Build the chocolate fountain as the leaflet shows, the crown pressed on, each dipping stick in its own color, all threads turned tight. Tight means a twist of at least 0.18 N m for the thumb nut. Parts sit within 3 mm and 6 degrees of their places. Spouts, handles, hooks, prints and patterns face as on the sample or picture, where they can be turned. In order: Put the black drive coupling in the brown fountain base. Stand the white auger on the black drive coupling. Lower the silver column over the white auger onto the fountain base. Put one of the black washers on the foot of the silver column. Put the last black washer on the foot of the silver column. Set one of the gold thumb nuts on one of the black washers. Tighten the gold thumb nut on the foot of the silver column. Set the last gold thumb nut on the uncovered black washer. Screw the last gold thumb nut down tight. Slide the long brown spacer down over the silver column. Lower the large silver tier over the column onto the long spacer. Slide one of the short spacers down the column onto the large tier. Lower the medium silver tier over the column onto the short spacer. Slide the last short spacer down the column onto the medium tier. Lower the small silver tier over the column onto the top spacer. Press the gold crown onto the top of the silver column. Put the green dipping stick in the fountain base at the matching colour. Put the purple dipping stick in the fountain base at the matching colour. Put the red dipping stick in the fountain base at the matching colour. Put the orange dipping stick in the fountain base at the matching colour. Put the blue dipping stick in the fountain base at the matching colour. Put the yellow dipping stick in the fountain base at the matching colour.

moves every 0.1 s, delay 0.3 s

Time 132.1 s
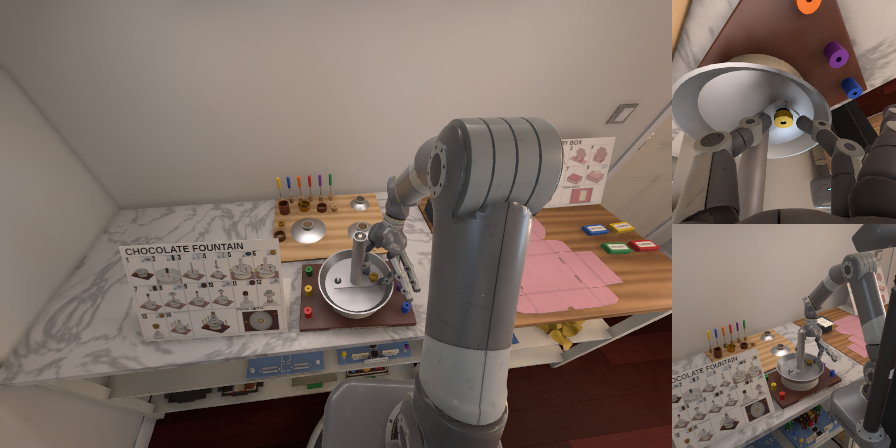C546 R530667360479593469577496436033t500471676i530624657m500527678r470624657e539538307

R500501500
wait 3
Rt500505500m500495500
hold
Rt500505500m500495500
Rt500505500m500495500
Rt500499500m500495500
R501500499t500505498i500499501m500492497r500500501
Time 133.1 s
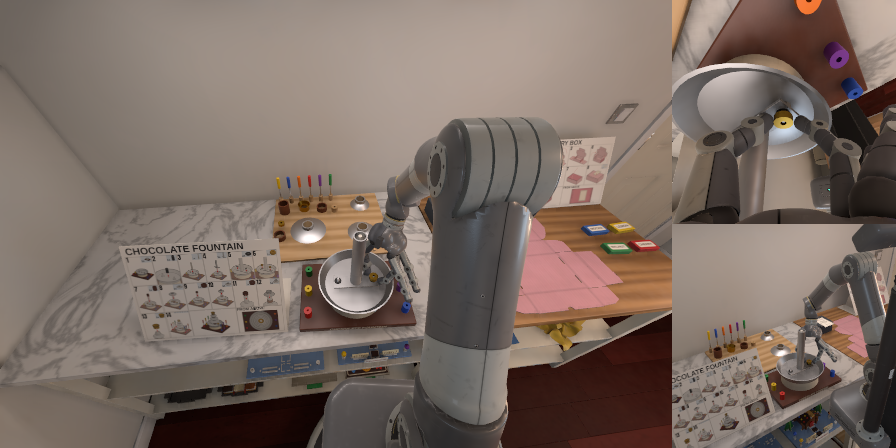C546 R530667360479593469577496436026t500474676i530624657m500523678r470624657e539538307

Rt500518493i500494505m500474488r500495504
R500500500t500530486i500493506m500459477r500493506
R500500500500504500500t500534483i500492506m500455473r500492506
R501499500500510500500t500533484i500492506r500492506
R501499499500515500500i500492506r500492506
R501499499500516500500i500492505r500492505
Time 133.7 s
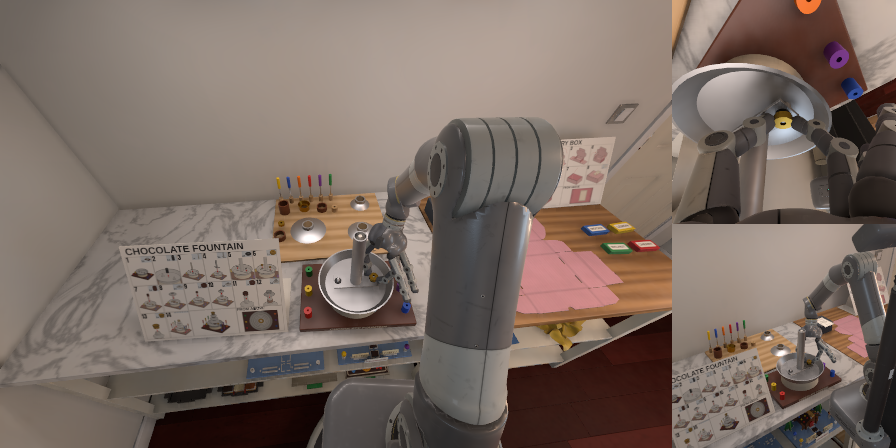C546 R530668360479593469576496435019t500477675i530619662m500519677r470619661e539538307

R502499499500516500500i500492505r500492505
R501499499500516500500i500492505r500492505
R501499499500516500500i500492505r500492505
R501499499500517500500i500492505r500492505
R501499499500517500500i500493504r500491504
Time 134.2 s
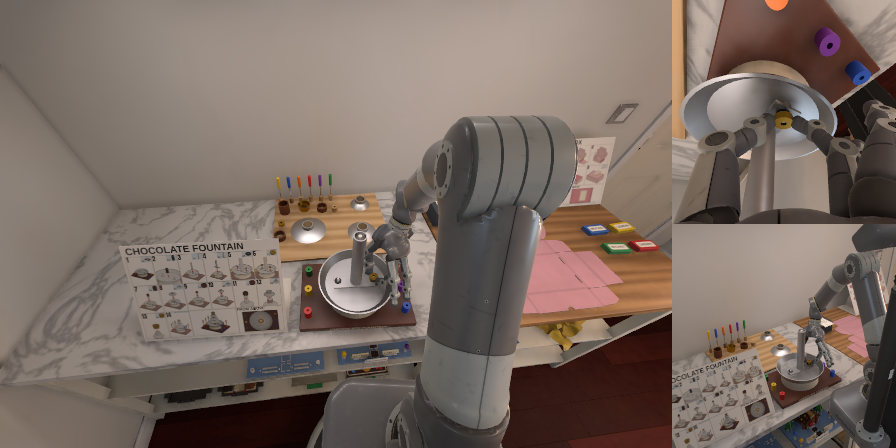C546 R530668360471593476556496417019t500477675i530607670m500520677r470607669e540537305

R501499499500516500500
R501499499500513500500
hold
hold
R501499500500502500500t500525489m500464482
